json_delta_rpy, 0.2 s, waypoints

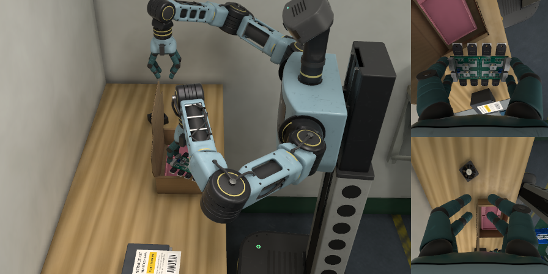R 508 -185 240, 0 0 -100, -100 -10 0, 27, tips 19 -21 132, 19 22 131, -19 22 131, -19 -22 131. L 369 171 165, 0 1 -100, -94 35 0, 102, tips 19 59 132, 19 -59 132, -19 -59 132, -19 59 132. Base. Camera 207 1138 1045, 10 -77 -63, -99 -12 0

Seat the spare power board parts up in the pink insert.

{"right": {"position": {"x": 0.1, "y": -0.2, "z": -0.1}, "grip": 0.25, "thumb": {"thumb_x": 0.0, "thumb_y": -0.2, "thumb_z": 0.1}, "index": {"index_x": 0.0, "index_y": 0.4, "index_z": 0.1}, "ring": {"ring_x": 0.0, "ring_y": -0.4, "ring_z": 0.1}}, "left": {"position": {"x": 2.2, "y": -42.3, "z": -10.5}, "rotation": {"roll": -0.6, "pitch": 0.4, "yaw": -21.5}, "grip": 0.78, "thumb": {"thumb_x": 0.0, "thumb_y": -16.8, "thumb_z": 2.7}, "index": {"index_x": 0.0, "index_y": 27.4, "index_z": 3.4}, "middle": {"middle_x": 0.0, "middle_y": 26.4, "middle_z": 3.3}, "ring": {"ring_x": 0.0, "ring_y": -26.8, "ring_z": 3.3}}}
